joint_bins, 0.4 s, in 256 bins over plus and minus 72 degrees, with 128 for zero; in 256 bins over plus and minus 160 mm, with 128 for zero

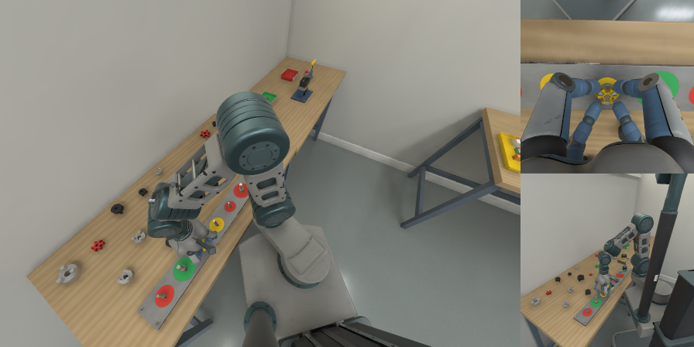R joints -27 -68 2 138 0 40 1, 189 330 42, 0 0 -100, -6 100 0, 34, tips 0 -27 156, 26 0 157, 0 26 157, -26 0 157. Torso joints 578. Base. Head -12 56. Camera 9 148 688, 54 -12 -83, -21 -98 0

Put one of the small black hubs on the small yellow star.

128 128 115 121 128 148 128 64 128 127 129 130 128 129 128 130 129 126 128 129 128 128 128 128 128 128
